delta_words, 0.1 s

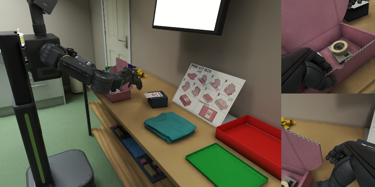R -52 496 1278, -39 76 51, 86 11 50, 51, tips 13 7 104, 18 71 105, 3 71 105, -10 71 102, -23 73 91. L -273 565 1380, 10 94 -33, -92 -4 -38, 8, tips 13 -29 105, 18 -49 106, 3 -50 106, -10 -52 102, -23 -54 92. Base. Camera 1379, 0 40 92, 100 0 0

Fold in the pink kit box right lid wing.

R left 8 down 2 away 15 tipaway 0 open 1t500500500i500501500m500500500r500500500l500500500 L down 1 tipaway 0 close 8t500497500i500507500m500506500r500505500l500506500 B500500500
